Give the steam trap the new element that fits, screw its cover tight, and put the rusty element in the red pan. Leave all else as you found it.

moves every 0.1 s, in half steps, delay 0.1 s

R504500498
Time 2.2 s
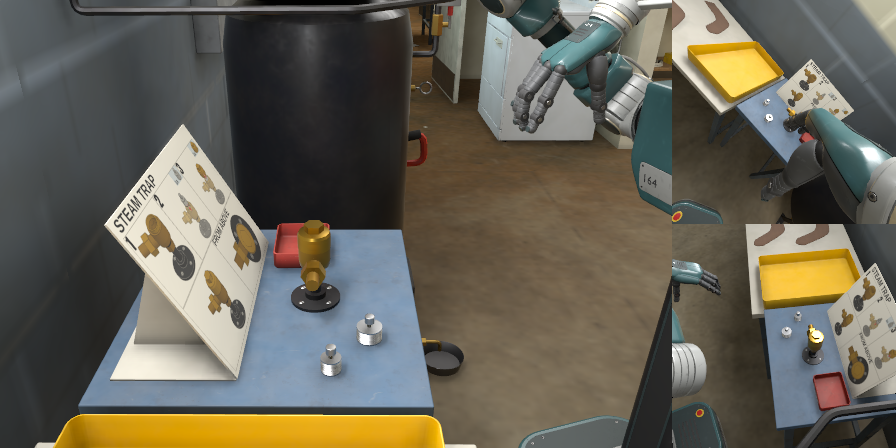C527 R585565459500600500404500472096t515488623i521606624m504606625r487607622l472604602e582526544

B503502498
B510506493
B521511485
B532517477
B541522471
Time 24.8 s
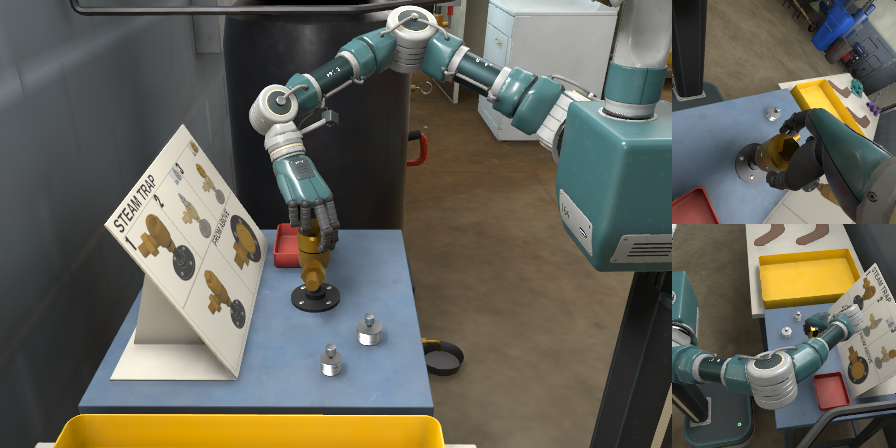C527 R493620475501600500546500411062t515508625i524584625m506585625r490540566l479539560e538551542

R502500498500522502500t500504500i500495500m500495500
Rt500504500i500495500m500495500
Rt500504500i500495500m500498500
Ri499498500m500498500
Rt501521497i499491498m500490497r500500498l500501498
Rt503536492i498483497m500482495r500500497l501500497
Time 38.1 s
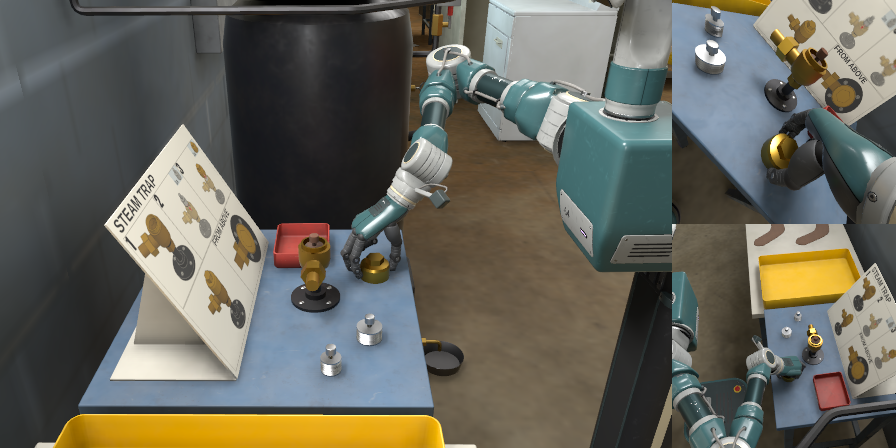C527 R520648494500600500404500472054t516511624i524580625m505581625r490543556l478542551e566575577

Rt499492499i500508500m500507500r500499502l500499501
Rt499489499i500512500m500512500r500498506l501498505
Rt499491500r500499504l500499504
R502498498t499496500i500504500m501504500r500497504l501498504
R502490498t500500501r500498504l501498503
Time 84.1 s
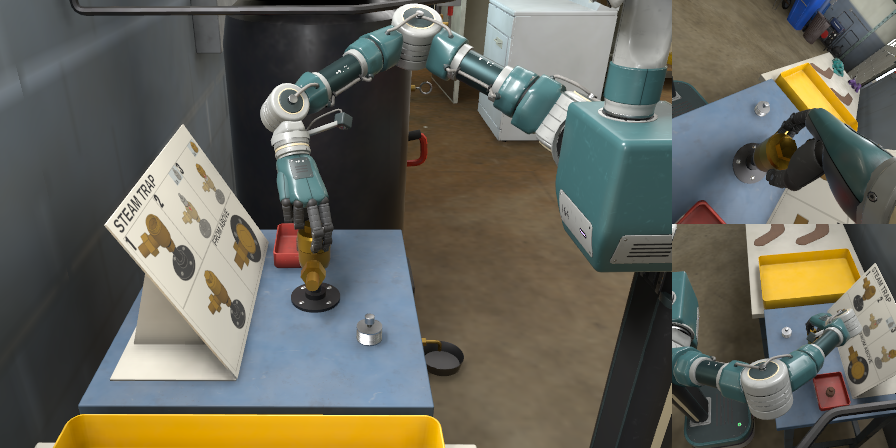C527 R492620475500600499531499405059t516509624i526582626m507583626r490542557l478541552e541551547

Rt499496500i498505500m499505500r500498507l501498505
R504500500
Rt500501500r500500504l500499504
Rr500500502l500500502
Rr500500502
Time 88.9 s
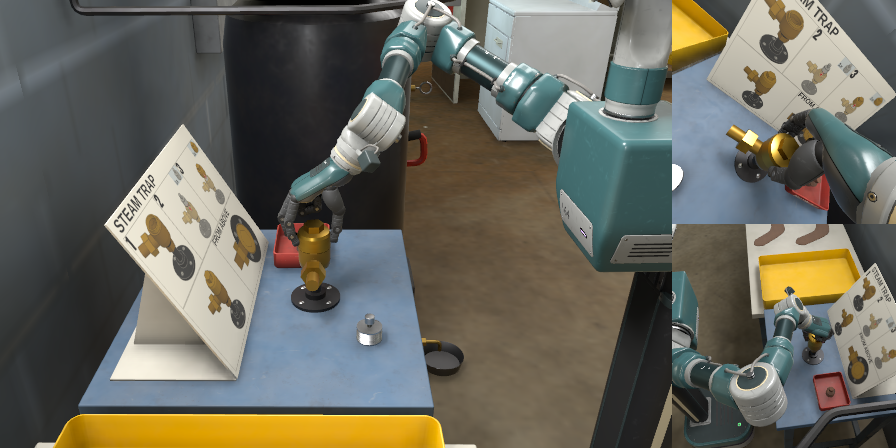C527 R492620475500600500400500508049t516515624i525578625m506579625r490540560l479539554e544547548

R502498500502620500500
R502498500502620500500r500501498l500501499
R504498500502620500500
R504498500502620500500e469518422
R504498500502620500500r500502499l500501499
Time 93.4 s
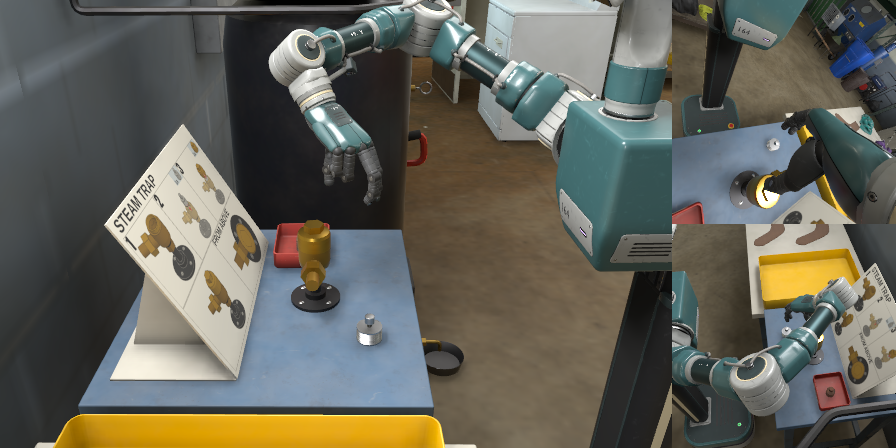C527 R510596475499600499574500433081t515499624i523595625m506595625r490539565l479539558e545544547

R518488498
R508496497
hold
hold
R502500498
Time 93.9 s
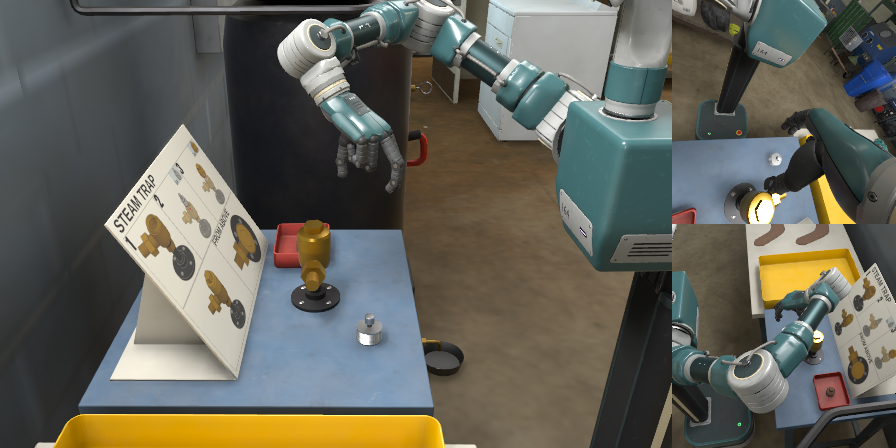C527 R515593475500600500582500443081t515499624i523595625m506595625r490540566l479539559e545543546

hold
hold
R500500496
hold
hold
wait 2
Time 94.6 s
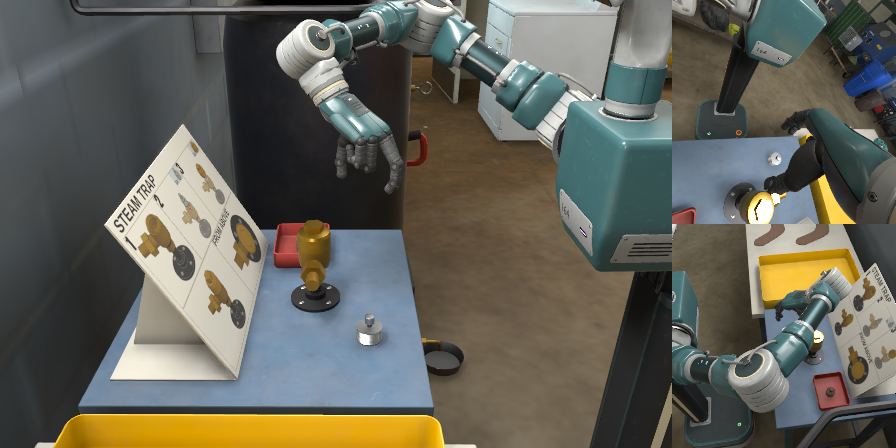C527 R514593475500600500582500443081t515499624i523595625m506595625r490540566l479539559e544543546

hold
hold
hold
hold
hold
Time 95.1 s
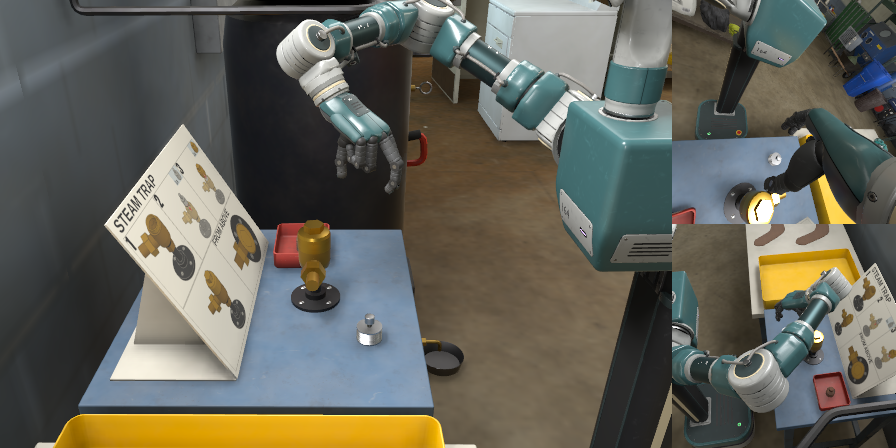C527 R515593475500600500582500443081t515499624i523595625m506595625r490540566l479539559e544543546

done
